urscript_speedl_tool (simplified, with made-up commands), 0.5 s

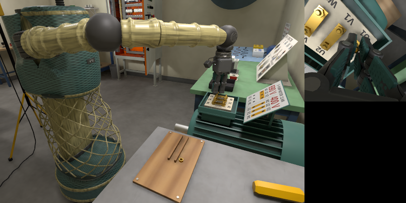R 298 318 753, 0 100 -1, 0 1 100, 8. Base. Camera 420, -1 44 90, 100 3 0

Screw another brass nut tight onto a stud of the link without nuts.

speedl(in_tool([-0.001, 0.000, 0.016, 0.00, 0.00, 0.00]), a=5)
rq_move(255)
set_base([0.000, 0.000, 0.000])
